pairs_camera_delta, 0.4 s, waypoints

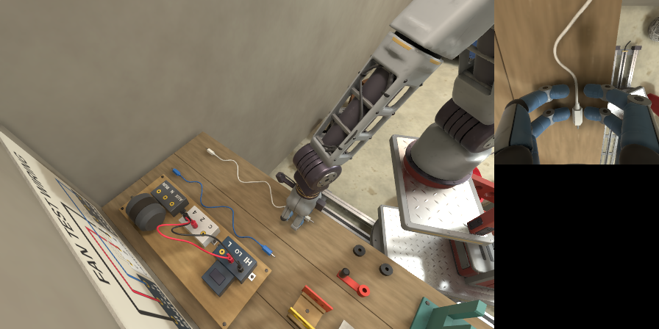R 151 146 702, 3 57 82, 65 -63 42, 19, tips 18 -17 131, 18 18 131, -18 18 129, -18 -18 129. Base. Camera 655, -5 -59 -80

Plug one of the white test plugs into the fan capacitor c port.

position x=+1 y=+2 z=+4 rotation rx=-0.3 ry=-0.3 rz=+0.4 grip=-11 thumb thumb_x=+0 thumb_y=+4 thumb_z=+0 index index_x=+0 index_y=-8 index_z=+0 middle middle_x=+0 middle_y=-5 middle_z=+1 ring ring_x=+0 ring_y=+4 ring_z=+1 | base forward=+0 left=+0 turn_left=+0.0
